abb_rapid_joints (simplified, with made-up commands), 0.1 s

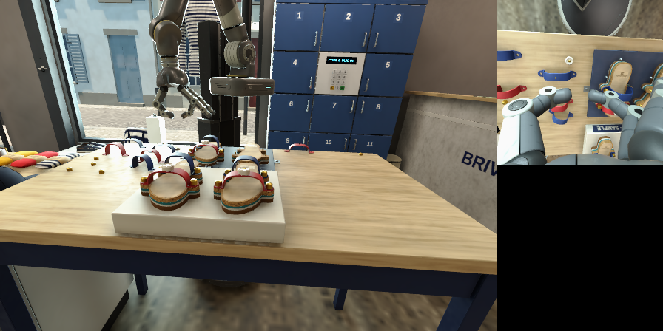R joints 93 22 13 129 -13 37 -128, 135 -388 137, 5 5 -100, 76 65 7, 27, tips 0 -26 158, 30 125 157, 0 24 161, -30 125 157. Torso joints 852. Base. Camera 932 -824 284, -65 67 -36, 71 70 3
MoveAbsJ [93.5,21.5,13.4,129.2,-12.9,37.1,-128.4], v10, fine, tool0;
g_MoveTo 26.6;
Set_thumb [0.0,-26.2,158.0];
Set_index [30.3,124.7,156.9];
Set_middle [0.0,23.6,160.7];
Set_ring [-30.3,124.9,156.5];
Set_torso [852.4];
Set_base [0.0,0.0,0.0];

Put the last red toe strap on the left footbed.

MoveAbsJ [89.6,18.7,13.2,131.4,-11.5,37.0,-121.0], v200, fine, tool0;
g_MoveTo 26.7;
Set_thumb [0.0,-26.5,157.9];
Set_index [30.3,124.8,156.8];
Set_middle [0.0,23.7,160.6];
